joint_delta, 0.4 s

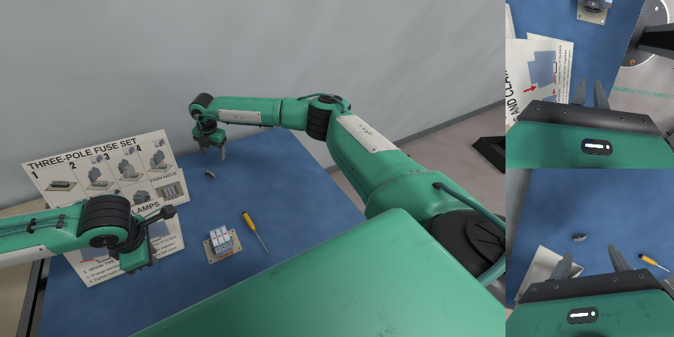R joints 76 22 -88 72 -101 84 -85, 689 -107 151, -2 0 -100, -70 -71 1, 70. L joints 83 43 -103 135 74 -82 5, 371 145 183, -1 0 -100, -100 -2 1, 16. Torso joints 738. Base. Camera 127 -30 724, 58 -26 -77, -40 -92 0

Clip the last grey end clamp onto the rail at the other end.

R467423488373477453506500 L500500500501500500501500 B500500500
